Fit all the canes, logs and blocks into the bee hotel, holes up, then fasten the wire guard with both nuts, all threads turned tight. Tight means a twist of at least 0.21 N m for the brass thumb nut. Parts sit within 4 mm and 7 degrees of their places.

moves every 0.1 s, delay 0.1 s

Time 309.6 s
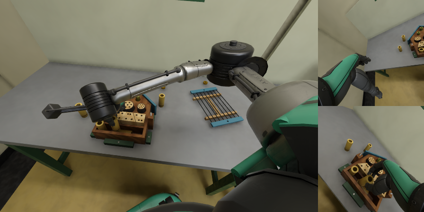C548 R461595321500600501476499597023t515529624i524567625m506567625r490543556l478542551e546539330 L384525275500600500531500405096t515512623i521394624m504394625r487393622l472396602e381525182 E472543

R500516500
R500511500
hold
hold
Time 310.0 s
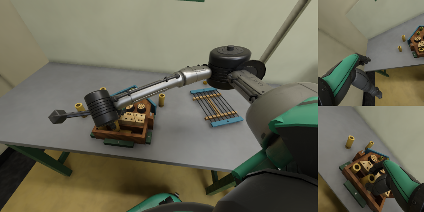C548 R461599321500600500476500597023t515529624i524567625m506566625r490543556l478542551e546542330 L384525275500600500531500405096t515512623i521394624m504394625r487393622l472396602e381525182 E472543

hold
R500496500
R500489500
R500481500
R500477500
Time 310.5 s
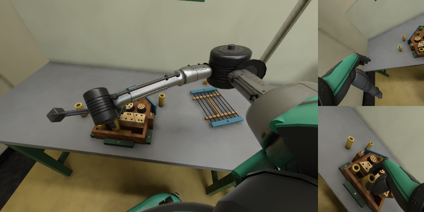C548 R461597321500600500476500597023t515529624i524568625m506566625r490543556l478542551e546541329 L384525275500600500531500405096t515512623i521394624m504394625r487393622l472396602e381525182 E472543

R500482500
R500488500e499492501
R500494500
hold
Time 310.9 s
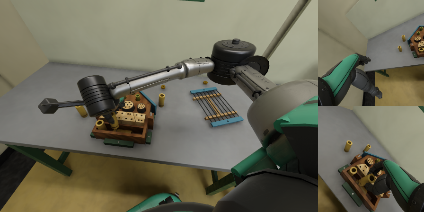C548 R461590321500600500476500597023t515529624i524568625m506566625r490543556l478542551e546538330 L384525275500600500531500405096t515512623i521394624m504394625r487393622l472396602e381525182 E472543

hold
R501499499
hold
hold
hold
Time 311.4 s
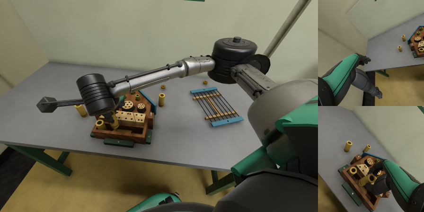C548 R462589321500600500476500597023t515529624i524568625m506566625r490543556l478542551e547537330 L384525275500600500531500405096t515512623i521394624m504394625r487393622l472396602e381525182 E472543

R500492500t502508498i499495499
R498482500
R487469501
R472464502
R453471503e456485495
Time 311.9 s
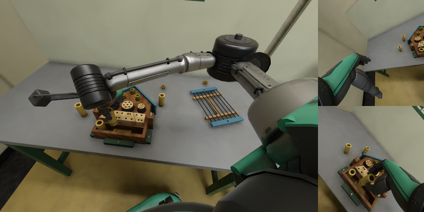C548 R460583321500600500476500597023t516529624i523568625m506566625r490543556l478542551e545535330 L384525275500600500531500405096t515512623i521394624m504394625r487393622l472396602e381525182 E472543

R439485503e444489489
R432496504e441494484
R431501504e441498478
R434510504e444503474
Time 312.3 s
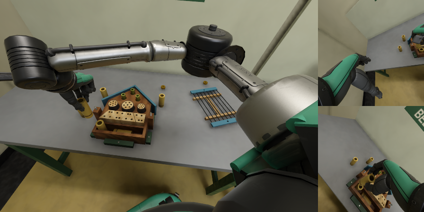C548 R437575323501600500476500597023t516529624i523568625m506566625r490543556l478542551e524531326 L384525275500600500531500405096t515512623i521394624m504394625r487393622l472396602e381525182 E472543

R440521503e449508471
R461541503e466519478
R483554502e487525489
R497556502e498529495
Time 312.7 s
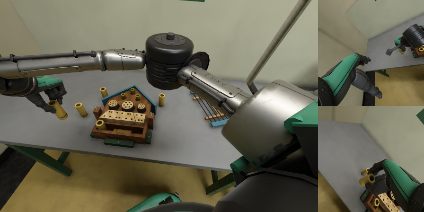C548 R414584324501600500476500597023t516529624i523568625m506566625r490543556l478542551e504534316 L384525275500600500531500405096t515512623i521394624m504394625r487393622l472396602e381525182 E472543

R501547501e502532496
R501531500501501501500
R500518499
R500508500
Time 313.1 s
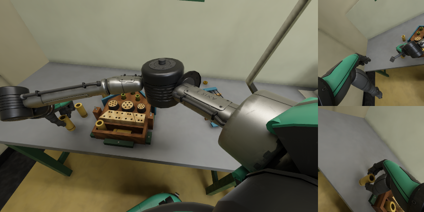C548 R413603324500600501476500597023t516529624i523568625m506566625r490543556l478542551e503545313 L384525275500600500531500405096t515512623i521394624m504394625r487393622l472396602e381525182 E472543

R500504500
R501502500
Rt500508498
hold
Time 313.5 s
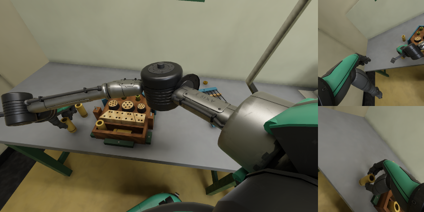C548 R413605324500600501477499597023t516529624i523568625m506566625r490543556l478542551e503546313 L384525275500600500531500405096t515512623i521394624m504394625r487393622l472396602e381525182 E472543

hold
R500503501
R500506501499500501500
R501507500
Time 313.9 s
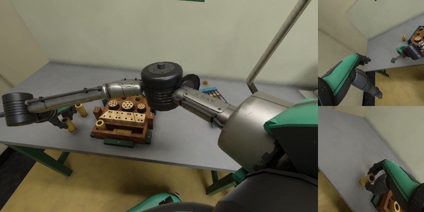C548 R413606324500600501477499597023t515529624i523568625m506566625r490543556l478542551e504547313 L384525275500600500531500405096t515512623i521394624m504394625r487393622l472396602e381525182 E472543

R501505500
R500503500
R500502500
hold
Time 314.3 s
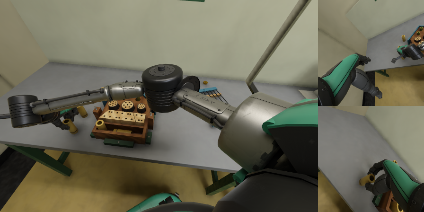C548 R413608324499600500477500597023t515529624i523568625m506566625r490543556l478542551e504548313 L384525275500600500531500405096t515512623i521394624m504394625r487393622l472396602e381525182 E472543

hold
hold
Rt500504499i500497499m500498499
Rt501500500i500499500m500499500
Rt500499500i500501500m500501500
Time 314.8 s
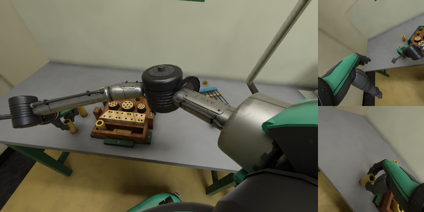C548 R413608324499600500477500597024t515528624i524568625m506566625r490543556l478542551e504548313 L384525275500600500531500405096t515512623i521394624m504394625r487393622l472396602e381525182 E472543

Rt500499500i500502500m500502500
Rt500498500i500503500m500503500
Rt500497500i500503500m500503500
Rt500491500i500508500m500508500r500498503l500499503
